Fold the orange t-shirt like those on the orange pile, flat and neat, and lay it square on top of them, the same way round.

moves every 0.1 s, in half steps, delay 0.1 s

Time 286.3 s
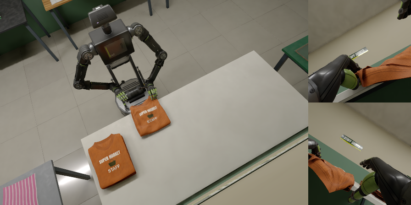C562 R396862443558535427522406473096t515488623i521606624m504607625r488607622l472603603e294833477 L453867445526517405495599516003t516468624i522450626m503449626r487453622l472412610e476836540

R503548498480502486500
R506546494483502487500
R508544493487502489500
R506532494492502493500
R502514496496500498500
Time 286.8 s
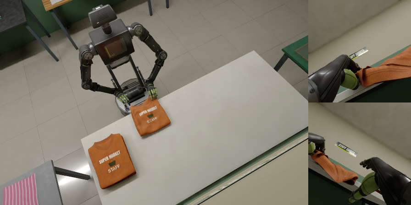C562 R398875441560515422509401488096t515488623i521606624m504607625r488607622l472603603e310842481 L453868445526517405495599516003t516468624i522450626m503449626r487453622l472412610e476836540

hold
hold
hold
hold
hold
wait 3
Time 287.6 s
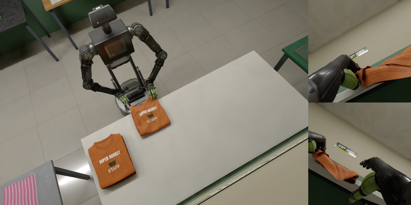C562 R398875441561515422509401488096t515488623i521606624m504607625r488607622l472603603e310842481 L453867445526517405495599516003t516468624i522450626m503449626r487453622l472412610e476836540

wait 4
R506498490
R514498480
R520496475
R522496474499500498500
R524494470
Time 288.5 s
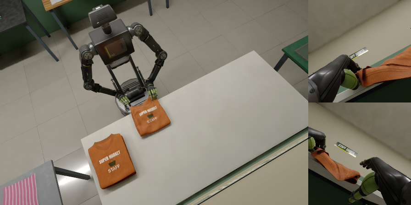C562 R401875436561514422508401489096t515488623i521606624m504607625r488607622l472603603e314842479 L453868445526517405495599516003t516468624i522450626m503449626r487453622l472412610e476836540

R526492469
R527490466498502501500
R525490467
R523488468
R521488472
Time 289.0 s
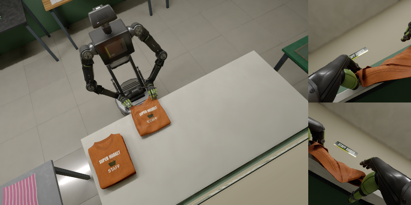C562 R408873427560513421508401490096t515488623i521606624m504607625r488607622l472603603e320842475 L453868445526517405495599516003t516468624i522450626m503449626r487453622l472412610e476836540

R517488478
R513488483
R507492489
hold
hold
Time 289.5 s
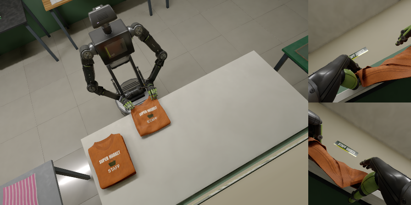C562 R411871422560514421508401489096t515488623i521606624m504607625r488607622l472603603e322842473 L453868445526517405495599516003t516468624i522450626m503449626r487453622l472412610e476836540

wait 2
R499496503t500504501i500495501m500495500r500495500l500496502
R498494504
R498492504503500501500i500493501m500495500r500495500l500495502
R498490504t500506500i500494500m500495500r500495500l500495502
R500490504501498502500t500506500i500495500m500495500r500495500l500495502
R500490504501498502500t500506500i500495500m500495500r500495500l499494502
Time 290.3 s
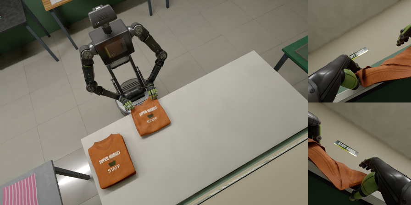C562 R411870423560515421509401488091t515493624i521597626m504600625r488600622l473593608e320842473 L453868445526517405495599516003t516468624i522450626m503449626r487453622l472412610e476836540

R498490504501500502500t500506500i500495500m500495500r500495500l499495501
R498490504t500506500i500495500m500495500r500495500l499497500
R499492503503500501500t500506500i500495500m500495500r500495500l499501499
R499492503t500506500i500495500m500495500r500495500l499503498
Rt500506500i500495500m500495500r500495500l499504498
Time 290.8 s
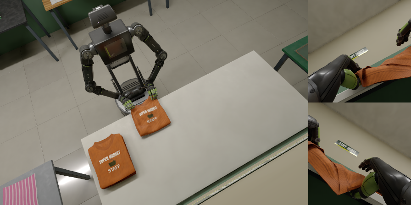C562 R411868424560517422510401487073t515503624i521590625m504592625r488592622l473582611e318841472 L453868445526517405495599516003t516468624i522450626m503449626r487453622l472412610e476836540

Rt500505500i500495500m500495500r500495500l499504498
Rt500505500i500495500m500495500r500495500l499508498
Rt500505500i500495500m500495500r500495500
Rt499505500i500495500m500495500r500495500
Rt499505500i500495500m500495500r500495500
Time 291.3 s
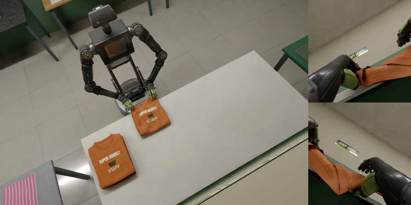C562 R411867424560517422510402486057t516511624i521582625m504584625r488584621l472588610e317841472 L453868445526517405495599516003t516468624i522450626m503449626r487453622l472412610e476836540

Rt500504500i500495500m500495500r500495500
Rt500504500i500495500m500495500r500495500
Rt500504500i500495500m500495500r500495500
Ri500495500m500495500r500495500
Rt500503500i500495500m500495500r500495500
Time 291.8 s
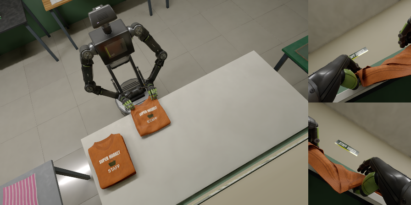C562 R411867424560517422510402486043t515517624i521574625m504577625r488576622l472590609e317841472 L453868445526517405495599516003t516468624i522450626m503449626r487453622l472412610e476836540

Rt500503500i500495500m500495500r500495500
Rt500499500i500495500m500495500r500495500
Ri500495500m500495500r500495500
Ri500495500m500495500r500495500
Rt500499500i500495500m500495500r500495500
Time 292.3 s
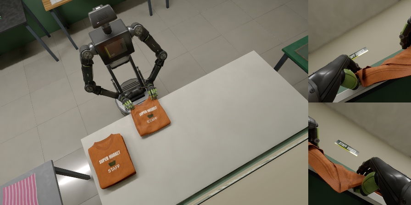C562 R411867424560517422510402486034t515518624i521565625m504568625r488568622l472590609e317841472 L453868445526517405495599516003t516468624i522450626m503449626r487453622l472412610e476836540

Ri500495500m500495500r500495500
Ri500495500m500495500r500495500
Ri500495500m500495500r500495500
Ri500494500m500494500r500495500
Ri500494500m500494500r500495500
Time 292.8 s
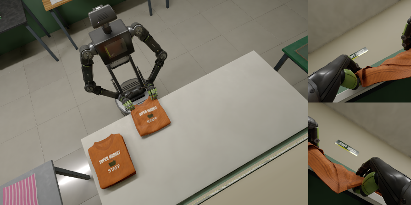C562 R411867424560517422510402486028t515517624i521558626m504561626r488561622l472590609e317841472 L453868445526517405495599516003t516468624i522450626m503449626r487453622l472412610e476836540

Ri500494500m500494500r500495500
Ri500494499m500494499r500495500
Ri500493498m500494499r500495500
Rm500494500r500494500
Rm500495500r500494500
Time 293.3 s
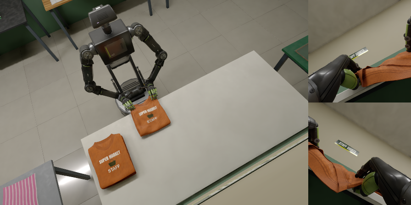C562 R411867424560517422510401486019t515517624i521548625m504552625r488553622l472590609e317841472 L453868445526517405495599516003t516468624i522450626m503449626r487453622l472412610e476836540

Rt500504500i500501501m500499500
Rt501516498i499496499m500497498r500497499
Rt502528493i499489495m500494496l501499500
Rt503534489i498484492m501491495
Ri498484492m501490495l500499500
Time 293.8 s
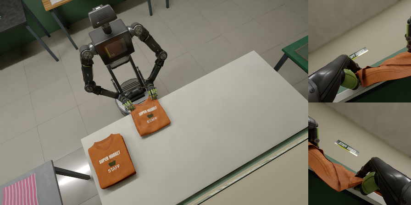C562 R411867424560517422510401486007t516526624i521547624m504549625r488548622l472590609e317841472 L453868445526517405495599516003t516468624i522450626m503449626r487453622l472412610e476836540

Rl500498501
Rt502528490m501489495
Rt502529489
Rl500501500
Rt503529489
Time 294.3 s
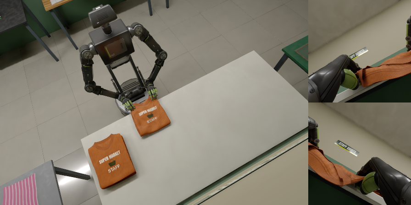C562 R411867424560517422510401487005t516529624i521548625m502549626r487548622l472588610e317841472 L453868445526517405495599516003t516468624i522450626m503449626r487453622l472412610e476836540

hold
hold
Rt503529489
hold
hold
Ri498482491
hold
hold
hold
hold
Rt502530488
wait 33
R500490500501500502500 L500488500503500501500
R499478498504500502500 L500476500504500502500
R499470498504500502500 L501468502504500502500
R500468500505500501500 L501468502505500501500
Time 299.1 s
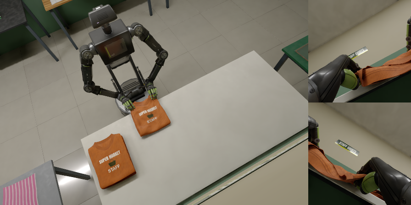C562 R411864423560519422512402485004t516529624i522548625m502549626r488547622l472588610e314840471 L453864445526519405494598518003t516468624i522450626m503449626r487453622l472412610e479834541

R500468500506500503500 L502466499505500501500
R501466497 L501464497504500502500
R500462496504500502500 L502462499504500502500
R501462497506500503500 L502462499505500501500
R501462497506500503500 L503460498505500501500
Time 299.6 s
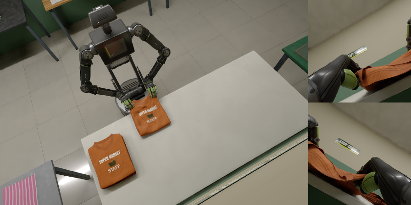C562 R411855423560525424514403479004t516529624i522548625m502548626r488547622l472588610e309837470 L454855444526525407492597523003t516468624i522450626m503449626r487453622l472412610e484830544

R501460495504500502500 L502460496506500503500
R500458493504500502500 L504458495506500503500
R503458494506502503500 L504456495506502503500t503467486
R504456491509502504500 L503456494506502503500
R504456491509500504500 L505456493509500504500e521478497
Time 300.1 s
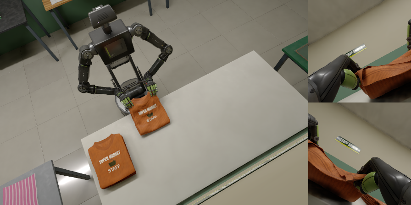C562 R412845420558532425517405473004t516529624i522548625m502548626r488547621l472588610e305835468 L455845442525532408489595530003t516468625i522450626m503449626r487453622l472412610e489826546

R505454488509500504500 L506454490510500506500
R505454485510500506500 L506452487510500506500
R508452482510500506500 L509452483509500504500
R510452481510500506500e504486475 L510452481509500504500
R510452478510500506500e508484470 L511452480510500506500
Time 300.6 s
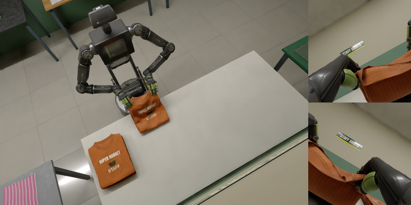C562 R414834417557541428521409465004t516529624i522548625m502548626r488547621l472588610e304833466 L457834438523540412485591538003t516468625i523450626m503449626r487453622l472412610e494821545

R510452478510500506500e511484471 L511452480512500505500
R512452477510500506500e512484470 L510452478512500505500
R513454474510500506500e515480466 L509454476510502506500
R512456472510500506500 L513454474510500506500
R512458472510500506500 L514456473512500505500
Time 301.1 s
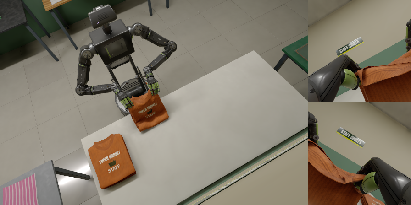C562 R418821409554551434527414456004t516529624i521548625m502548626r488547621l472588610e308827455 L461821431521552417479585548003t516468625i522450626m503449626r487453622l472412610e498814539

R513460471510502506500 L513458471510500506500
R515460470510502506500 L513460471509500504500
R516460468510500506500 L516462468509500504500e511466471
R517462465510500506500 L517462465509500504500
R518464464510500506500 L517462465509500504500i496519491
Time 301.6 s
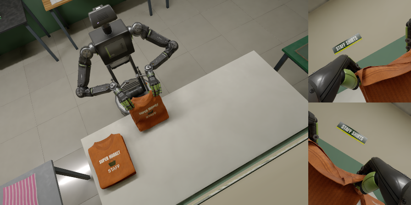C562 R422812402551559438530420448004t516529624i521547625m502548626r488547621l472588610e313822448 L465813423519559422476580555003t516468625i522450626m503449626r487453622l472412610e500808534

R518464464509500504500e527466463 L517464465510502506500
R516464463509500504500 L518464464510500506500
R516464463510500506500 L518464464511500503500m502511495
R517464465510500506500 L517464465509500504500t503466486
R518466464509500504500 L518466467509500504500
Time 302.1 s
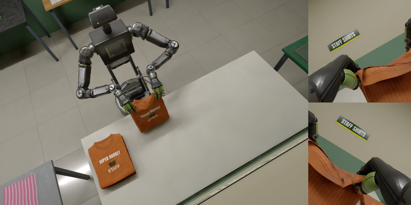C562 R427803391549567444534427441004t516529624i521547625m502548626r488547621l472588610e320813439 L470804413515567428473573563003t516468625i522450626m503450626r487453622l472412610e502799526

R517466465509500504500 L516466468509500504500t503466485e499464470
R516464468507500505500 L516464468507500505500m502511494e500460472
R516466468506500503500 L516466468506500503500t503465485
R516468468506500503500 L516468468506500503500
R516468468506500503500 L516470468506500503500
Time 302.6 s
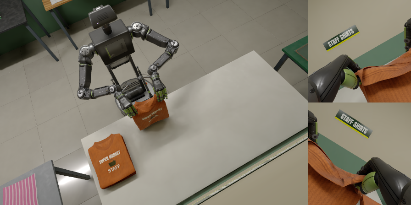C562 R432795382546573450537433435004t516528624i521547625m502547626r488547621l472588610e327804433 L475796403513573433469567568003t516468625i522450626m505450626r487453622l472412610e501790518

R514470469506500503500e528464484 L517468469506500503500
R513472471506502503500e524464486 L513468471506500503500
R513470474505502504500 L511468475505500501500
R510468478504500502500 L511470480505500501500
R508468482505500501500 L511470482505500501500
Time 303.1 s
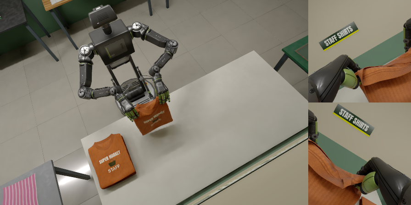C562 R436788374543578454538438431004t516528624i521547625m502547625r488547621l472588610e334795429 L479788395510578438468562572003t516468625i522450626m505450626r487453622l472412610e499782512

R505468485 L507468484504500502500
R505468488503500501500 L505468488
R506468490501500502500 L506468490503500501500
R506466490501500502500 L506466490
R504468491501500502500 L502468492
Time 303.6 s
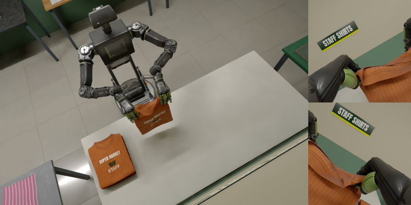C562 R438779369542580457539441430004t516528624i521547624m502547625r488547621l472588610e340787427 L481780390509580441467559574003t516468625i522450626m505450626r487453622l472412610e497775507

R503470494503500501500 L501470495501500502500
R502470496 L502472496
R501472497 L501472497503500501500
R499482498501500502500 L500482500
hold
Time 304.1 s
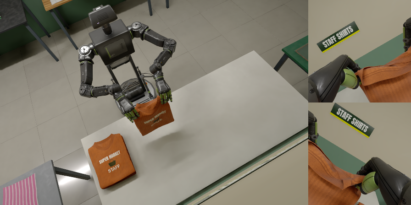C562 R439773367542581458540442429004t516528624i521547624m502547625r488547621l472588610e343783426 L482773389508581442466557575003t516468625i522450626m505450626r487453622l472412610e495771505

hold
hold
R498496504
L499496503
hold
hold
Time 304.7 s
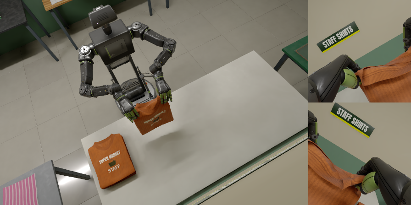C562 R439773368542581458540443429004t516528624i521547624m502547625r488547621l472588610e343782426 L482773389508581442466557575003t516468625i522450626m505450626r487453622l472412610e495771505

hold
hold
R499498503
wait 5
B501498500
B503493500
B506485500
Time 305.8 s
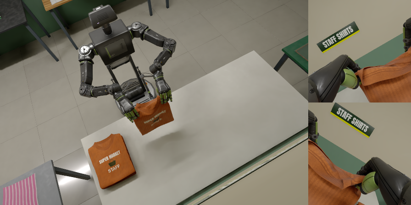C562 R439773367541581458540442429004t516528624i521547624m502547625r488547621l472588610e342783425 L482773388508581442466557575003t516468625i522450626m505450626r487453622l472412610e495771504

B510476500
B514467500
B516460499
L495498499 B519454499
B521448500
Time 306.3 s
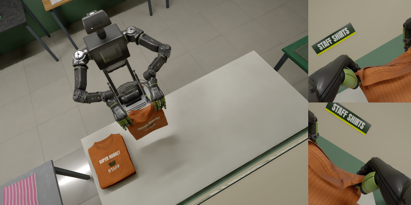C562 R427773354541581458540443428004t516528624i521547624m502547625r488547621l472588610e332783415 L470773375508581442466557575003t516468625i522450626m505450626r487453622l472412610e485771492

B524443500
B525439500
B526437499
B526436499
B527436500
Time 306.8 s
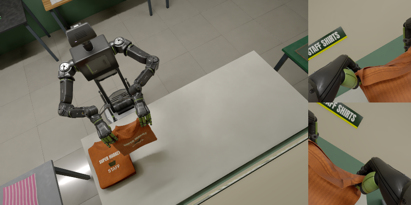C562 R404773327541581458540443428004t516528624i521547624m502547625r488547621l472588610e311783389 L447773348508581442466557575003t516468625i522450626m505450626r487453622l472412610e463771467

B527436500
B525438500
B523442499
B522446499
B520452500
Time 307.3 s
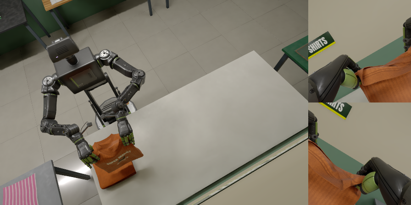C562 R380773300542581458540443428004t516528624i521547624m502547625r488547621l472588610e286783362 L423773321508581442466557575003t516468625i522450626m505450626r487453622l472412610e439771440

B518458500
B515465500
B511473500
B507481500
B504489500
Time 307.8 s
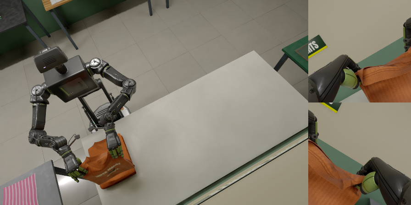C562 R366773284542581458540443428004t516528624i521547624m502547625r488547621l472588610e271782344 L409773305508581442466557575003t516468625i522450626m505450626r487453622l472412610e424771422

hold
hold
hold
hold
hold
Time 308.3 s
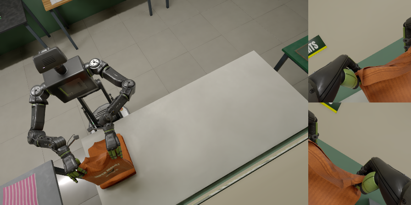C562 R366773284541581458540442429004t516528624i521547624m502547625r488547621l472588610e269782342 L409773305508581442466557575003t516468625i522450626m505450626r487453622l472412610e422771420

hold
hold
hold
hold
hold
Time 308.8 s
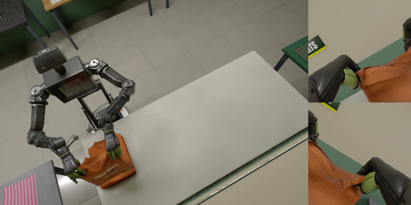C562 R365773283541581458540443428004t516528624i521547624m502547625r488547621l472588610e269783342 L408773304508581442466557575003t516468625i522450626m505450626r487453622l472412610e422771420

hold
hold
hold
hold
hold
